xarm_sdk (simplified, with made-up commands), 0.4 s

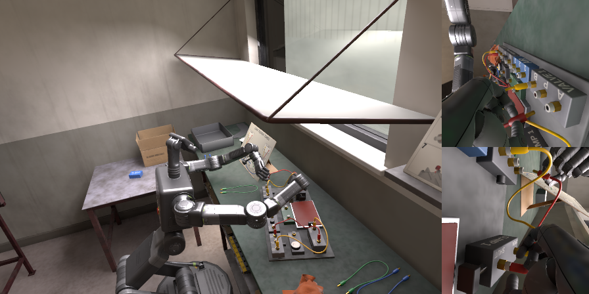R 737 -114 86, 69 25 -68, -34 94 0, 14, tips 17 26 107, 17 67 107, 7 43 74, -10 40 68, -21 39 59. L 605 16 109, 57 -46 -68, 63 77 0, 1, tips 19 -34 107, 19 -55 109, 6 -45 63, -10 -43 56, -22 -42 51. Base. Camera 23 -1288 1025, 21 88 -42, 95 -29 -13
right.set_servo_cartesian([736.7, -113.5, 86.3, 179.6, 47.2, -160.3])
right.set_gripper_position(123)
right.move_thumb(17.0, 26.4, 106.8)
right.move_index(17.2, 67.3, 107.4)
right.move_middle(6.6, 43.3, 74.1)
right.move_ring(-9.7, 39.6, 67.7)
right.move_little(-21.0, 39.4, 59.1)
left.set_servo_cartesian([605.4, 16.5, 109.4, 179.9, 47.1, 140.6])
left.set_gripper_position(6)
left.move_thumb(18.6, -34.4, 106.7)
left.move_index(18.7, -55.4, 109.0)
left.move_middle(6.2, -44.7, 62.9)
left.move_ring(-10.3, -42.9, 55.9)
left.move_little(-22.0, -42.1, 51.0)
base.move(0.0, 0.0, 0.0)

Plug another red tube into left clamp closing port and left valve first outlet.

right.set_servo_cartesian([736.9, -112.9, 85.7, 179.7, 47.1, -160.2])
right.move_thumb(17.0, 26.5, 106.7)
right.move_index(17.2, 67.9, 107.2)
right.move_middle(6.6, 43.5, 73.5)
right.move_ring(-10.7, 40.6, 67.7)
right.move_little(-21.6, 39.5, 58.4)
left.set_servo_cartesian([602.8, 17.1, 94.0, 180.2, 49.0, 140.8])
left.set_gripper_position(0)
left.move_thumb(19.7, -55.4, 93.5)
left.move_index(23.5, -33.5, 91.8)
left.move_ring(-10.1, -42.3, 56.0)
left.move_little(-21.5, -41.7, 51.1)
